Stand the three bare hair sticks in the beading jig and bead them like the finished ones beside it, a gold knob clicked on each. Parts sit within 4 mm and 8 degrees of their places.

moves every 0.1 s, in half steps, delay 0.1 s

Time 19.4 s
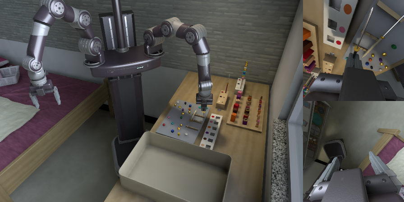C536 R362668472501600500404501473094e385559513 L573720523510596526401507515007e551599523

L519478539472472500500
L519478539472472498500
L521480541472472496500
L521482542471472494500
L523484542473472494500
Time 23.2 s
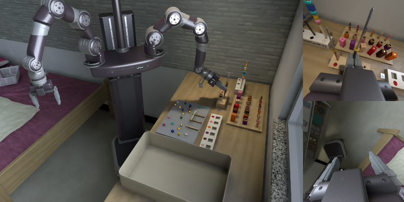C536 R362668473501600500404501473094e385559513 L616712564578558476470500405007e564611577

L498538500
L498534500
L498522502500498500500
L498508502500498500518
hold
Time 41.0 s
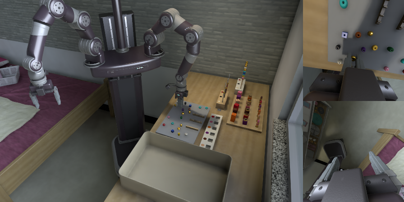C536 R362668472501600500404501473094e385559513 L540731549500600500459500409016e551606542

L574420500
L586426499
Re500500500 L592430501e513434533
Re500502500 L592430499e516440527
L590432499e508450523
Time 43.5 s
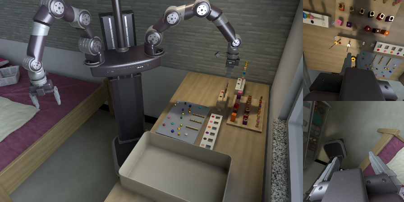C536 R362668473501600500404501473094e385559513 L615683560500600500460500408016e564579565

L536498583
L529498566
L519498545
L508498523
L501498508
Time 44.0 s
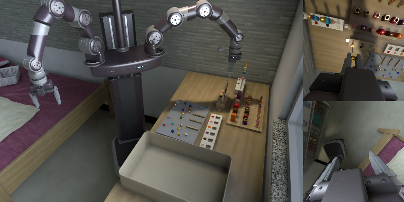C536 R362668473501600500404501474094e385559513 L623683577500600500460500408016e567584575

hold
hold
L498512500
L500524502
L500526502
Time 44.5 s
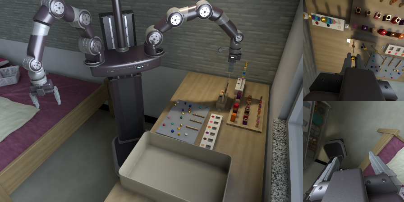C536 R362668473501600500404501473094e385559513 L623685577500600500460500408016e568585576

L500518500
L498514500
L498512500
L498508500
hold
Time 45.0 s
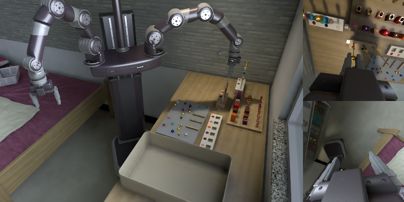C536 R362668473501600500404501473094e385559513 L623690577500600500460500408016e569589576

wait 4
L498496502
hold
hold
hold
L496520502
L494544502
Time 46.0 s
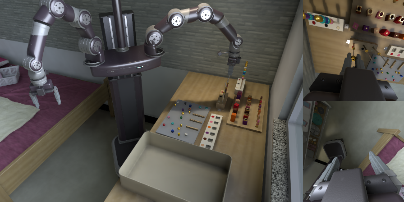C536 R362668473500600500404501473094e385559513 L623690577500600500460500408016e569589576

L492562503
L494560500
L492554501
L492542501500500498514
L494524502
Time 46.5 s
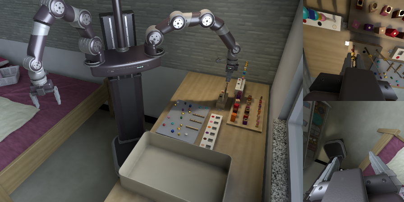C536 R363668473500600500404501473094e385559513 L622704577500600500460500408016e572598576

hold
hold
L494496502
L473492512
L447488518
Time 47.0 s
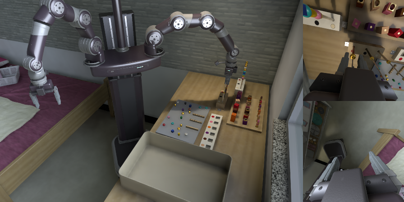C536 R362668473500600500404501473094e385559513 L621707578500600500460500408030e573600576

L422492508500502500500
L409502491500504500494
L404514471500506502500
L406524457500506502500
L408526453500506502500
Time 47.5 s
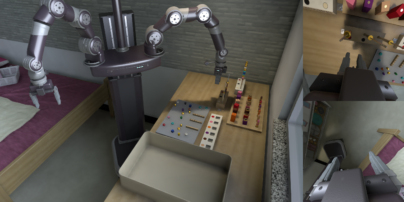C536 R362668473500600500404500474094e385559513 L602707577501600500458500409024e567590576

L408526453500506500500
L410526453498506500500
L408528453498506502500
L408528453500506502500
L412532453500506500500
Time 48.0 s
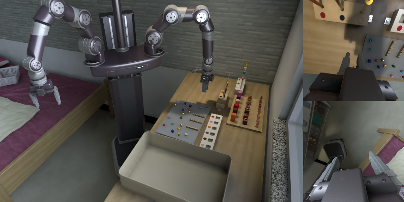C536 R362668473500600500404500473094e385559513 L579715564500600500453500412024e563590566

L418540456
L427546461500502500500
L440544471
L456536479
L479520490
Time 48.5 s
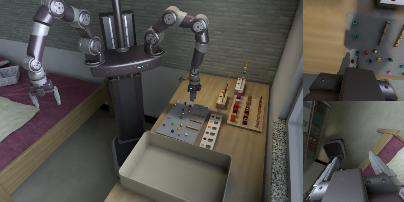C536 R362668472500600500404501473094e385559513 L559725553501600501450501413024e560599552

L494506496
hold
Le526504494
Re500502500 Le524502494
hold
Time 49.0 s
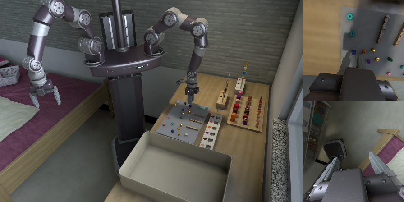C536 R362668473501600500404501473094e385559513 L556728551500600500450500413024e561602549

hold
hold
hold
hold
L500500502
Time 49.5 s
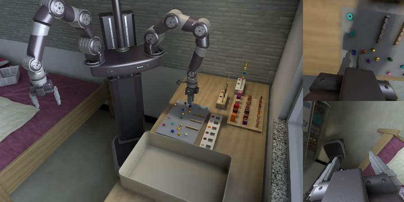C536 R362668473501600500404501473094e385559513 L556728551500600500450500413024e563602549

L502500502
hold
hold
hold
L498516498
L498534498
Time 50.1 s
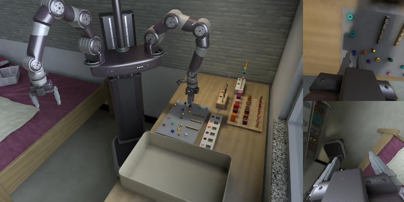C536 R362668473501600500404501473094e385559513 L557729551500600500450500413024e563602549

L498538498
L500532500
L500522502
L500510502
L498502502
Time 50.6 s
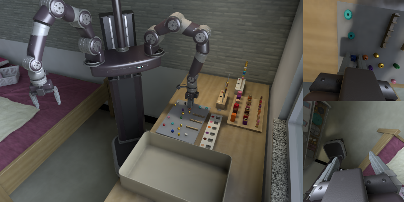C536 R362668473501600500404501473094e385559513 L557737551500600500450500413024e564610548

hold
L500500502500500500476
hold
L500498500
hold
L500494502
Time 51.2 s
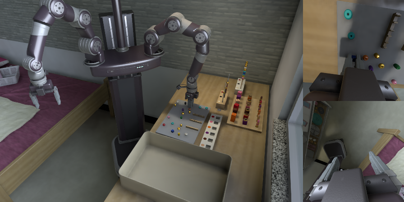C536 R362668473501600500404501473094e385559513 L557737551500600500450500413013e564611548

L502466502
L510434503
L531412508500498500500
L551406512500496502500
L567406515500494502500
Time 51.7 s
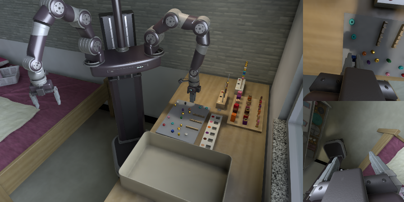C536 R362668472501600500404501473094e385559513 L561723552501600500451500413013e563599550

L575414516500494500500
L583414516500494500500
L583414516500494500500
L582414518500494500500
L582416518500494500500
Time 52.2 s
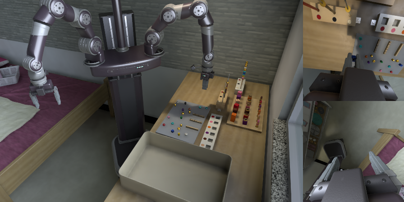C536 R362668473501600500404501474094e385559513 L581701556500600500455500411013e559579560

L588420517500494500500
L590430519500494500500
L602448520
L606470522
L592490519502500500500
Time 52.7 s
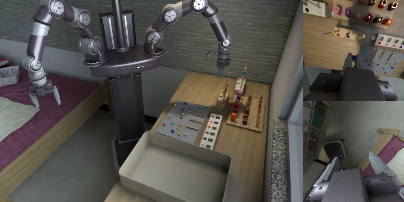C536 R362668473501600500404501473094e385559513 L604683561500600499459499409013e559573566

L569498515
L537500507
L510500503
hold
hold
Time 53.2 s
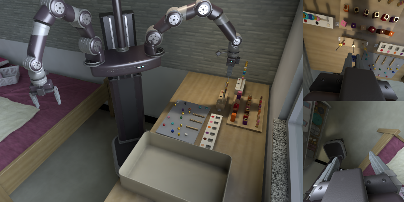C536 R362668473500600500404501473094e385559513 L617683563500600500459500409013e565580568

hold
L500498500
L500504500
L498516500
L498524502
L498524502
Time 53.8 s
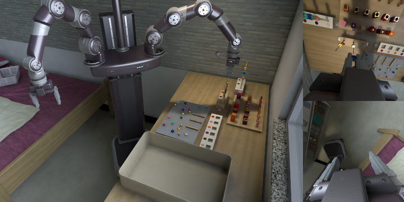C536 R362668473501600500404501473094e385559513 L617685563500600500459500409013e566581568

L498518502
L498514500
L498510500
L498504500
hold
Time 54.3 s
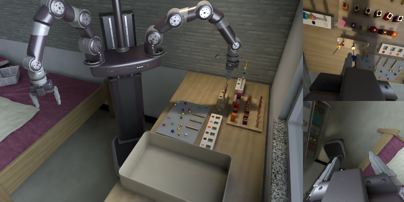C536 R362668473501600500404501473094e385559513 L617690563500600500459500409013e567584568

hold
hold
L498520502
L496544502
L496560502
L498562502
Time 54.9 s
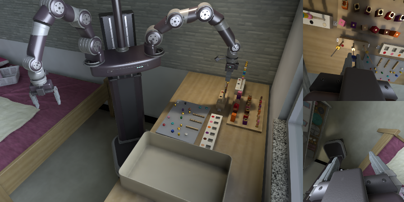C536 R362668473501600500404501473094e385559513 L616694563500600500459500409013e569587568

L498556502
L496542500500500498513
L496522500
hold
hold
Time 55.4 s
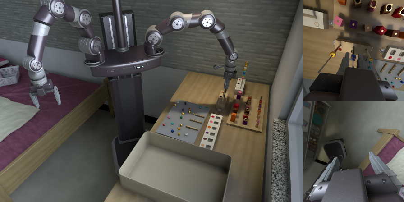C536 R362668473500600500404501473094e385559513 L616707563500600500459500409026e572596567

L494496504
L473492514
L445486520
L421488510
L405496491
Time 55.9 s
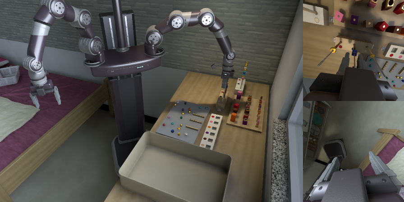C536 R363668473500600500404500473094e385559513 L611706565501600500459500409026e570592569

L400508472
L400514457
L402516453
L404514453
L404516453
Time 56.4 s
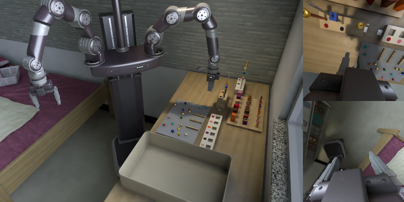C536 R362668473500600500404500474094e385559513 L587708558501600500459501409026e564585562

L404516453
L404516453
L402516453
L404516453
L406516453
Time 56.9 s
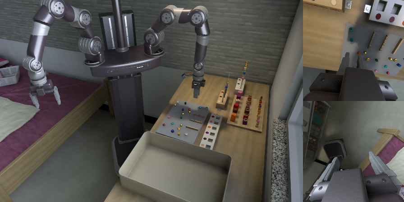C536 R362668473500600500404500473094e385559513 L562713545501600500459500409026e557586547

L404516453
L406516453
L406518453
L404524453
L410536455
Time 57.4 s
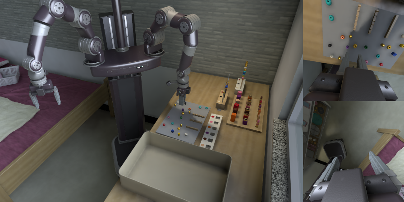C536 R362668472500600500404500473094e385559513 L538717533501600501459501409026e541591527

L419546460
L437544469
L456536479
L477522490
hold
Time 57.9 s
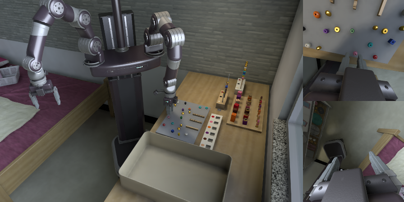C536 R362668472501600500404501473094e385559513 L519727523501600501459501409026e523601512

Le516508473
hold
Le514506475
hold
L500502502
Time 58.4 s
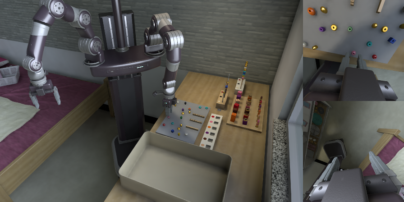C536 R362668472501600500404501474094e385559513 L518728522500600500459500409026e522603511

L500516502
L500532500
L500538500
L500534500
L500522502
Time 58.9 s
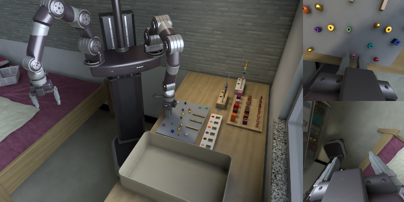C536 R362668472501600500404501474094e385559513 L518734522500600500459500409026e522608510

L500510502
hold
L500500502
L500500502500500500474
hold
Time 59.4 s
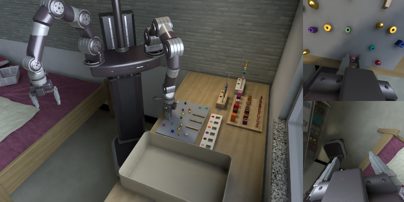C536 R362668473501600500404501474094e385559513 L518737522500600500459500409026e523612509

hold
hold
L500494502
L504468504
L510440505
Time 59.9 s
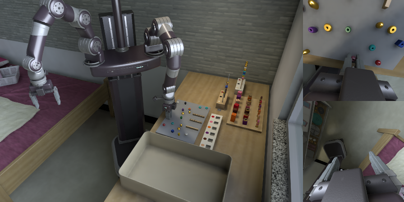C536 R362668472501600500404501473094e385559513 L518736522500600500459500409015e522612509

L533426512
L556424518
L576432524
L588442525
L594448527
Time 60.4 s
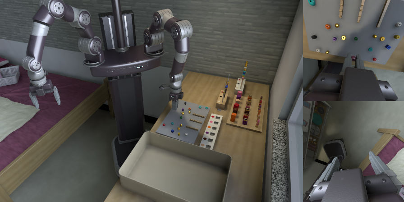C536 R362668473501600500404501474094e385559513 L531718526500600499459499409015e533594519

L596448527
L592448529
L592448529
L594448529
L594448529500500500500
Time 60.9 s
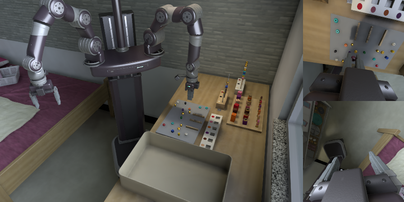C536 R362668472501600500404501474094e385559513 L555705533500600500459500409015e547580537

L592448529
L594446529
L596446529
L594448529
L596450529
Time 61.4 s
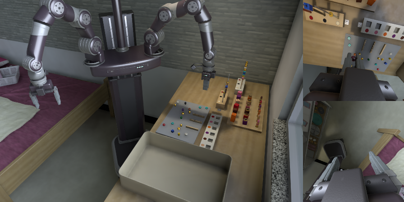C536 R362668473501600500404501473094e385559513 L579692540500600499459499409015e552572551

L596454529
L599466531
L597478531
L580490526
L562498519
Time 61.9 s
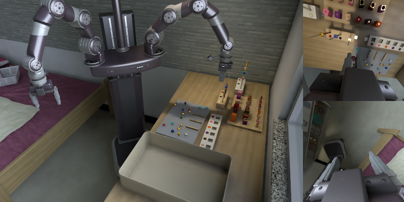C536 R362668473501600500404501473094e385559513 L604683548500600500459500409015e558573559

L533500510
hold
hold
hold
hold
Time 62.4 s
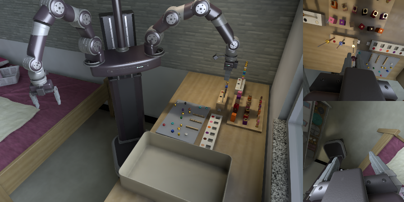C536 R362668473501600500404501473094e385559513 L610683550500600500459500409015e562577560

hold
L498512502
L498522502
L496524502
L498520502
L498516502
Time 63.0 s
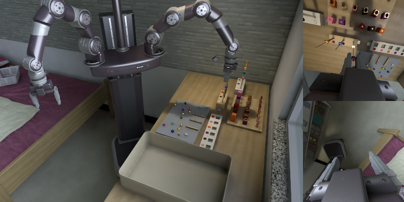C536 R362668473501600500404501473094e385559513 L609687550500600500459500409015e563579560

L498514502
hold
L498502500
hold
hold
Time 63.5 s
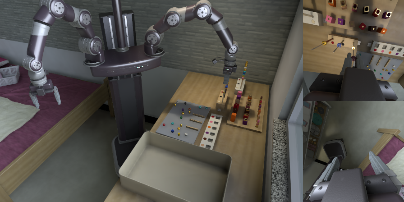C536 R362668473501600500404501473094e385559513 L609690550500600500459500409015e564581560

L498520502
L498544502
L500558502
L500560502
L500554502
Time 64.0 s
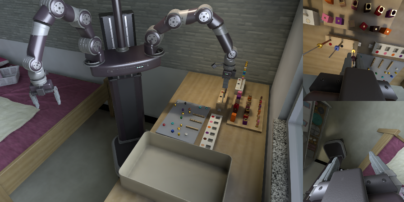C536 R362668473501600500404501473094e385559513 L610699550500600500459500409015e567587559

L498542502500500498514
L498524500
hold
hold
L494496504
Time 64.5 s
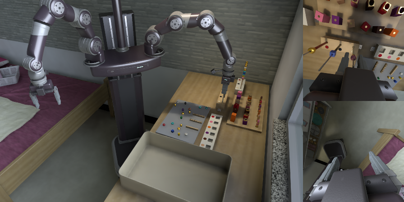C536 R362668473501600500404501473094e385559513 L610707550500600500459500409029e569594558

L471490514
L446486524
L420494526
L402506524500502502497
L395518520500504502500
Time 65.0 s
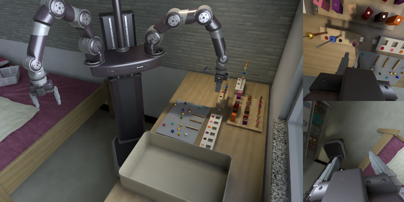C536 R362668473500600500404500473094e385559513 L597706554501600500459500409029e566588560

L395522516500506502500
L395524516500506500500
Re500502500 L397524516500506500500e496506494
Re500504500 L395526516e503514492
L395526516500504502500
